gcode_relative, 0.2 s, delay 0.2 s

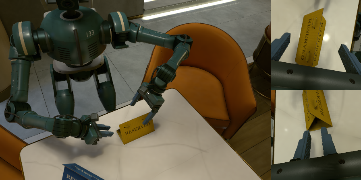R 484 48 831, -12 77 -63, 99 16 2, 22. L 461 188 878, 8 -49 -87, -99 -17 1, 99. Base. Camera 963 -33 1578, -65 25 -72, 32 95 5

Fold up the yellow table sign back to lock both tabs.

T1 G91 G1 X-12.6 Y-7.8 Z33.5 A-5.3 B-1.3 C0.5 S79.9
T2 G91 G1 X-11.6 Y6.2 Z24.2 A0.0 B0.0 C0.0 S110.0
